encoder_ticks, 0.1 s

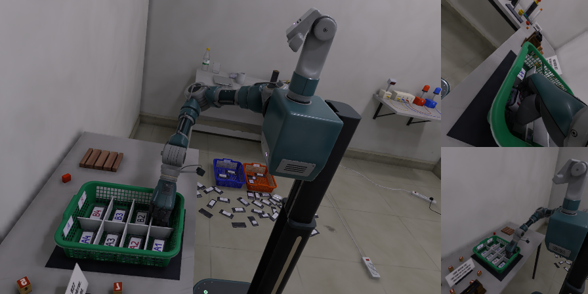R joints 67 37 -106 111 62 -32 -11, 385 49 25, 10 3 -99, -1 100 3, 28, tips 15 18 125, 15 80 126, 6 43 70, -10 41 64, -21 40 58. Torso joints 764. Base. Camera 371 823 784, -13 -86 -49, -98 4 21
2816,2467,847,3316,2756,1685,1920,28,15,18,125,15,80,126,6,43,70,-10,41,64,-21,40,58,764,0,0,2048

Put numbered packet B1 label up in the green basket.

2816,2468,847,3316,2756,1685,1920,30,15,18,125,15,80,126,7,43,71,-10,41,64,-21,40,58,764,0,0,2048
